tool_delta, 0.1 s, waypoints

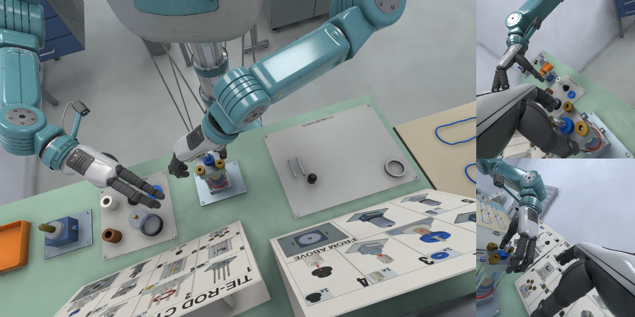R -235 465 171, 46 88 -11, 71 -44 -55, 96, tips 15 -12 123, 21 106 124, 4 106 125. L -130 508 238, 0 100 0, 96 0 29, 74, tips 19 0 124, 21 -89 125, 4 -89 125. Base. Camera 669, -9 90 43, 99 10 0

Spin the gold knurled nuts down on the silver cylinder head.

R498500501500500500500t500500500i500500500m500500500 L464512500500500501496t495495500i501500500m500500500 B500500500
